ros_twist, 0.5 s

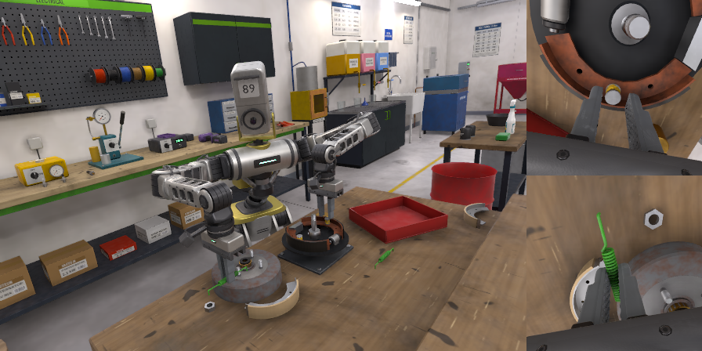R 553 -344 116, 0 0 -100, -94 -33 0, 11. L 402 65 117, 0 0 -100, -95 -32 0, 26. Base. Camera 1226 -518 567, -88 39 -28, 43 90 -10

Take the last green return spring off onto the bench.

right_twist: {linear: {x: 0.030, y: -0.125, z: -0.149}, angular: {x: 0.00, y: 0.00, z: 0.00}}
right_gripper: {position: 0.000}
left_twist: {linear: {x: 0.000, y: 0.000, z: 0.000}, angular: {x: 0.00, y: 0.00, z: 0.00}}
left_gripper: {position: 0.026}
cmd_vel: {linear: {x: 0.000, y: 0.000}, angular: {z: 0.000}}
